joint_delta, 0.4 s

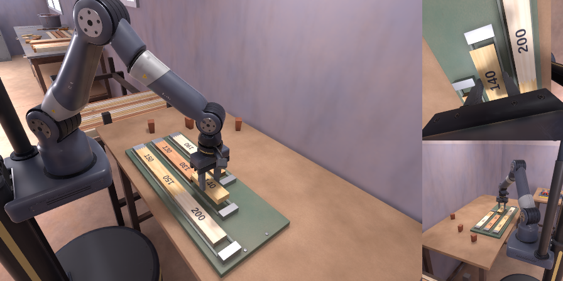R joints 48 44 82 -1 54 42, 384 -363 73, 0 -1 -100, -100 -1 0, 44. Torso joints 526. Base. Camera 45 -805 590, 51 66 -54, 80 -60 2

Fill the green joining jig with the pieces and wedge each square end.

R496527512500461504490 B500500500
